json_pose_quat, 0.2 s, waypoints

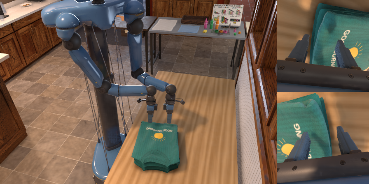R 359 156 919, 11 -9 -99, -77 62 -14, 61. L 441 260 918, 25 -19 -95, 74 -60 31, 59. Base. Camera 1400 -485 2034, -72 38 -58, 49 87 -4
{"right": {"position": [0.359, 0.156, 0.919], "rotation": [0.031, -0.432, 0.899, -0.065], "gripper": 0.061}, "left": {"position": [0.441, 0.260, 0.918], "rotation": [0.142, 0.891, 0.425, 0.070], "gripper": 0.059}, "base": [0.000, 0.000, 0.000]}

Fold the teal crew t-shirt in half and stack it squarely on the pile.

{"right": {"position": [0.357, 0.150, 0.939], "rotation": [0.029, -0.432, 0.899, -0.057], "gripper": 0.067}, "left": {"position": [0.445, 0.262, 0.938], "rotation": [0.132, 0.893, 0.426, 0.062], "gripper": 0.065}}
